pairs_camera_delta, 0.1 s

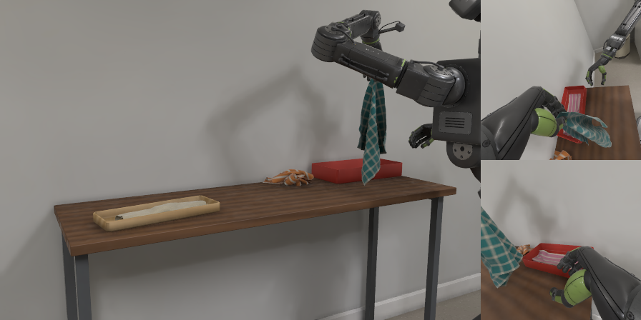R 711 -67 1799, -69 69 -20, -52 -29 80, 40, tips 15 20 124, 21 75 125, 4 75 125, -13 75 122, -27 77 110. L 502 -302 1659, 0 99 15, -44 14 -89, 0, tips 15 -45 122, 21 -57 125, 4 -55 124, -12 -51 121, -28 -53 110. Base. Camera 376, 0 -99 -16

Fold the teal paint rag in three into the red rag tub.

R: position x=-5 y=-1 z=-2 rotation rx=-0.6 ry=+1.0 rz=+0.3 grip=-4 thumb thumb_x=+0 thumb_y=+2 thumb_z=+0 index index_x=+0 index_y=-1 index_z=+0 middle middle_x=+0 middle_y=-1 middle_z=+0 ring ring_x=+0 ring_y=-1 ring_z=+0 little little_x=+0 little_y=+0 little_z=+0 | L: position x=-1 y=+0 z=+0 rotation rx=-0.1 ry=-3.0 rz=-0.4 thumb thumb_x=+2 thumb_y=-16 thumb_z=-7 index index_x=-1 index_y=+12 index_z=-5 middle middle_x=+0 middle_y=+4 middle_z=-2 ring ring_x=+0 ring_y=-1 ring_z=+0 little little_x=+0 little_y=+0 little_z=+0 | base forward=+0 left=+0 turn_left=+0.0
